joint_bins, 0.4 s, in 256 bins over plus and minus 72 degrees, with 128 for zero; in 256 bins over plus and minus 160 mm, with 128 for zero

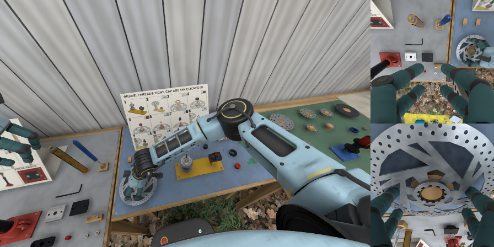R joints 80 -1 -115 91 -110 41 108, 345 166 798, 4 43 -90, -99 11 0, 94, tips 19 -55 131, 19 55 131, -19 55 131, -19 -55 131. L joints 148 81 -126 119 -73 105 -53, 369 352 1098, 0 0 -100, 0 -100 0, 24, tips 19 20 131, 19 -20 131, -19 -20 131, -19 20 131. Torso joints 697. Base. Camera 130 -14 1395, 64 -14 -76, -21 -98 0

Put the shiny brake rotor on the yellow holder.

128 128 128 128 127 129 131 189 128 136 128 128 120 128 128 120 128 128 132 128 128 128 128 128 128 128 128 54 128 128 128 128 128 128 128 128 128 128 128 128 128 128 128 128
